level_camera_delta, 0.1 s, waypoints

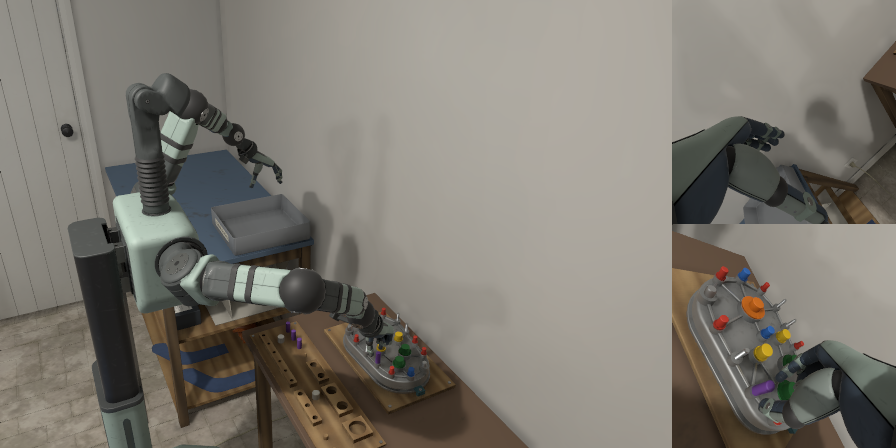R 137 998 1166, -1 100 0, 68 1 73, 14, tips 13 20 104, 13 57 105, 6 36 56, -9 34 52. L -211 762 1705, 0 100 0, -89 0 -46, 81, tips 13 10 103, 18 -89 104, 3 -89 105, -11 -90 102. Base. Camera 1108, 1 47 88, 100 -3 0

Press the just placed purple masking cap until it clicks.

R492524490500500500501t500500500i500501500m500500504r500500503 L500500499500500500500 B500500500
